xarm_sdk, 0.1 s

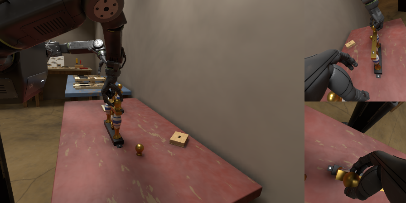R 410 -11 193, 51 -13 -85, -83 20 -52, 29, tips 12 16 104, 20 57 105, 5 58 105, -8 34 51, -17 33 46. L 369 352 277, -22 -20 -95, -66 75 -1, 58, tips 12 -4 104, 20 -74 105, 5 -74 105, -8 -34 56, -18 -33 50. Camera 336 -674 386, 33 91 -27, 94 -32 7
right.set_servo_cartesian([409.9, -11.0, 193.2, -148.5, -0.6, -103.9])
right.set_gripper_position(310)
right.move_thumb(11.8, 15.7, 104.2)
right.move_index(20.4, 57.4, 105.3)
right.move_middle(5.0, 57.9, 105.1)
right.move_ring(-8.0, 33.6, 50.9)
right.move_little(-17.3, 33.2, 46.1)
left.set_servo_cartesian([369.5, 352.0, 276.7, -179.7, -17.4, -138.5])
left.set_gripper_position(610)
left.move_thumb(12.4, -3.9, 104.1)
left.move_index(19.5, -74.3, 105.5)
left.move_middle(4.9, -74.5, 105.0)
left.move_ring(-8.3, -33.7, 55.5)
left.move_little(-17.9, -33.0, 50.3)

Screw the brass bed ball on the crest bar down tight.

right.set_servo_cartesian([411.2, -9.3, 193.0, -148.5, -0.4, -137.5])
right.set_gripper_position(153)
right.move_thumb(14.7, 30.6, 101.2)
right.move_index(18.5, 47.5, 102.5)
right.move_middle(4.9, 49.9, 102.4)
right.move_ring(-8.1, 33.7, 49.8)
right.move_little(-17.1, 33.2, 45.0)
left.set_servo_cartesian([369.8, 351.5, 276.9, -179.7, -17.5, -138.5])
left.set_gripper_position(614)
left.move_thumb(12.6, -3.9, 104.1)
left.move_index(19.5, -74.1, 105.5)
left.move_middle(4.3, -74.0, 105.2)
left.move_ring(-8.4, -33.8, 54.8)
left.move_little(-17.5, -32.2, 50.4)
